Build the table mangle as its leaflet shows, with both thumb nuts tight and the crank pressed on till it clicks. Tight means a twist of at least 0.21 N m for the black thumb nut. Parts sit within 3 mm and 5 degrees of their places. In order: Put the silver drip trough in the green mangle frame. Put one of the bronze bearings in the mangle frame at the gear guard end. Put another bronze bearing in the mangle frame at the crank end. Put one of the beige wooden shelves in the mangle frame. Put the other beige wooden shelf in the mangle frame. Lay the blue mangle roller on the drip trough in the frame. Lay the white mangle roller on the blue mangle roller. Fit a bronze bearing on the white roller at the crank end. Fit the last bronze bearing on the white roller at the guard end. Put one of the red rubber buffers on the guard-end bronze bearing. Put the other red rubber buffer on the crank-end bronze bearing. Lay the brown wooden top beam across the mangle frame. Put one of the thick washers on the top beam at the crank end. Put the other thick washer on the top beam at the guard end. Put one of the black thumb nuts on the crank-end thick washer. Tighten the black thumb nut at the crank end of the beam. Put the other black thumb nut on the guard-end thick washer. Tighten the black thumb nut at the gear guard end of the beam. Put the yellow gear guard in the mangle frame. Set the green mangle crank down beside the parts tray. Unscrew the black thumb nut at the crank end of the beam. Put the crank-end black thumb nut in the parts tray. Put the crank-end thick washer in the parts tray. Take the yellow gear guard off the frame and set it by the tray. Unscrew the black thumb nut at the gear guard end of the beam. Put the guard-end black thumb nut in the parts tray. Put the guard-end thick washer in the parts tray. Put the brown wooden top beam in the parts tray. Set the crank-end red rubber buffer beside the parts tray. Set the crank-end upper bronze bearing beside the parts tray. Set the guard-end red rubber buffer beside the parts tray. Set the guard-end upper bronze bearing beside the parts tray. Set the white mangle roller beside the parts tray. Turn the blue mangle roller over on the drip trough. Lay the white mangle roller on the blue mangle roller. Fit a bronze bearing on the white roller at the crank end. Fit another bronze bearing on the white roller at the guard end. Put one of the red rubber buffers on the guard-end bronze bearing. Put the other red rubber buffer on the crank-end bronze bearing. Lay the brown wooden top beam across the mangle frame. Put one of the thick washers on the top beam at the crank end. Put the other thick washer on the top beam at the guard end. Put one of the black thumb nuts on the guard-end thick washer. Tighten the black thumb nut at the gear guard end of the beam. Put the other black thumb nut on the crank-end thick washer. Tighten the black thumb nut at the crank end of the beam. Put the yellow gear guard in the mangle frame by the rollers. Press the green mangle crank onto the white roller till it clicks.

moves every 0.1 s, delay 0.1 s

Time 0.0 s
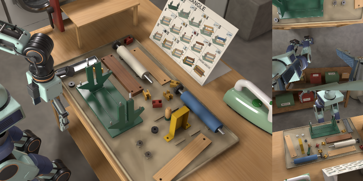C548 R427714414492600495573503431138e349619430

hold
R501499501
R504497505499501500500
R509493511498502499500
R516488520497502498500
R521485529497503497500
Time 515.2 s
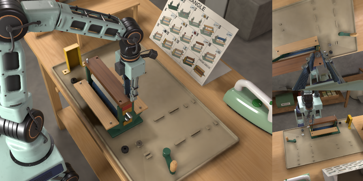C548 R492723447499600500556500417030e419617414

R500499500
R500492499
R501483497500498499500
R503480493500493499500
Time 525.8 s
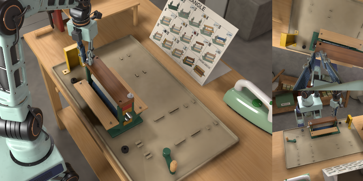C548 R447723491500600500591500457021e413618419

hold
hold
R500499500
R499491500
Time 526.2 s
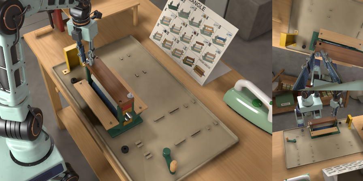C548 R447723491500600499591500457028e413618419

R496483503501499500500
R486479509501494500500
R476483516500488500517
R468499522499484500500
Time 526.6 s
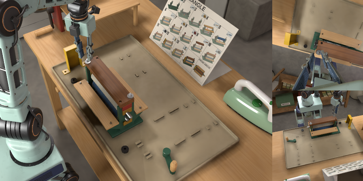C548 R442715495500600500594500466031e412617417

R465515524499483501500
R468528522500483501500
R473536519500483500500
R481542513500483500500
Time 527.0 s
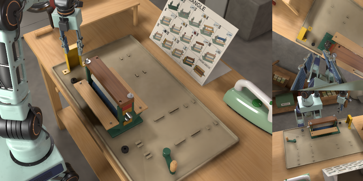C548 R429724504500600498599500488045e411620427

R488546508501482501500
R495548503501483501500
R499547501501484500500
R501543500500485500500
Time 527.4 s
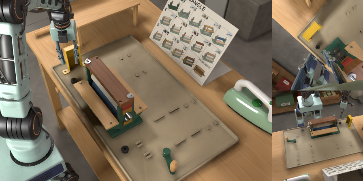C548 R425744507500600498599501514045e412624438

R500536499500487500500
R501528500501490500500
R500520500501493500500
R500512499
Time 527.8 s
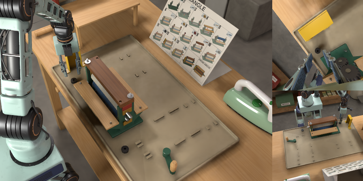C548 R425758507500600498595501531045e414628445

R500506500500499500500
R500503500
hold
R500501500
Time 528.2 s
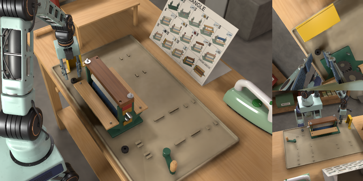C548 R425761506500600498594501533045e415629446

hold
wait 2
R501501500500497500500
R501503500500495500500
R500505500501492500500
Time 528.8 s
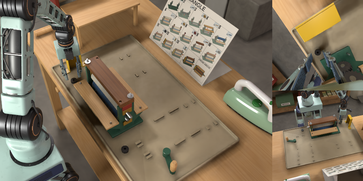C548 R425762507500600498593501536045e415629447

R500506500501489500500e500502503
R500506500500486500500
R500507500500486500500
R501510500500491500500
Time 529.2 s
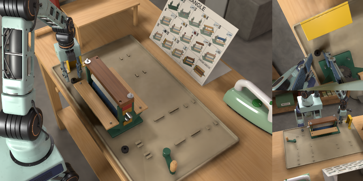C548 R425764507500600499585501553045e416630448

R501512499500496500500
R500510500
R500506500
R500503500
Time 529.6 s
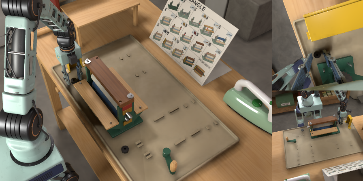C548 R425769507500600499583501556045e417632451

R500502500
hold
hold
R500500500500500500460
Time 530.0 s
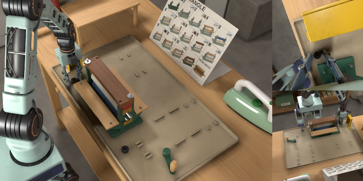C548 R425769507500600499583501556045e417632451

R500500500500500500460
R500500500500500500460
R500500500500500500463
hold
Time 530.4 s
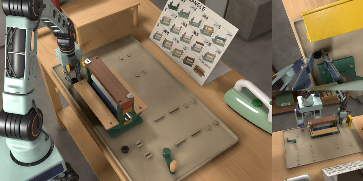C548 R425769507500600499583501556029e417632451

hold
R500499500
R500494500
R500487500500499500500
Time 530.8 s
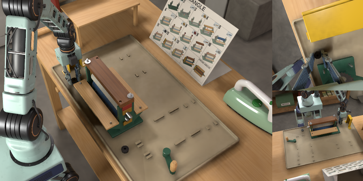C548 R425769507500600499583501556029e417631450

R500479500500495500500
R500474500500491500500
R500469500500487500500
R500465499500484500500
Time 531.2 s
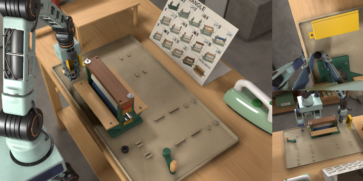C548 R425757507500600499575500566029e416627443

R501462499500482500500
R503463498499482500500
R506463496499482500500
R509464494500482500500
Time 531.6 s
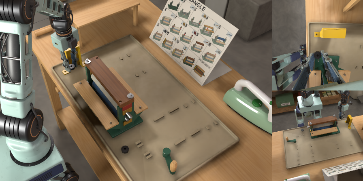C548 R427741506500600499554500584029e416622433

R512465492500482500500
R515468490499482500500
R518470488499482500500
R520471487499482500500
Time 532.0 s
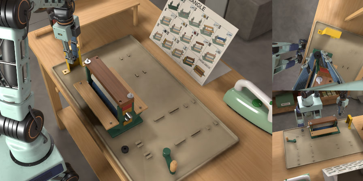C548 R433726501500600500529500596029e416619423

R521473485500482500500
R522474485500482500500
R522477485499484500500
R520482487499486500500
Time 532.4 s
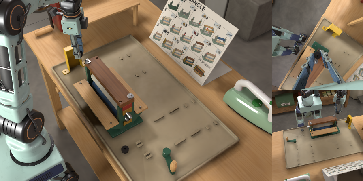C548 R441716496500600500506500600029e415617416

R516493490499489500500
R511502493500493499500
R506507496
R502507499500499500500
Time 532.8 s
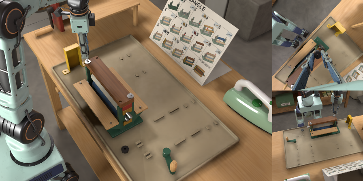C548 R447714492500600500492500600029e415617415

R500505500
R500503500
hold
hold
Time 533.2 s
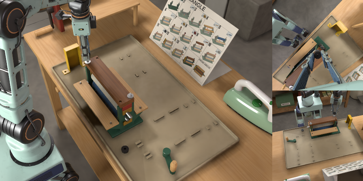C548 R447716492499600499492501600029e415617415

hold
R500501500
R500502500
R500504500
R500505500
